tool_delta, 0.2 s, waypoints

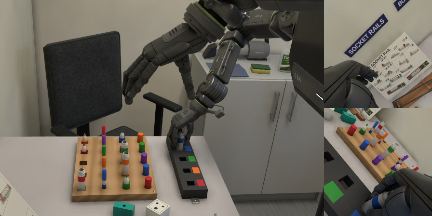R 109 663 1128, -1 100 1, -95 -1 -31, 16, tips 12 25 105, 20 53 105, 5 53 105, -8 34 53, -17 33 48. L 17 254 578, 0 100 0, 99 0 13, 81, tips 13 10 103, 18 -89 104, 3 -90 105, -11 -90 102, -24 -88 86. Base. Camera 720, 3 43 90, 100 -7 0

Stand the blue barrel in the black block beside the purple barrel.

R500500507500500500497t500501500i499499500m500499499r500500500l500500500 L500500500500500500500 B500500500
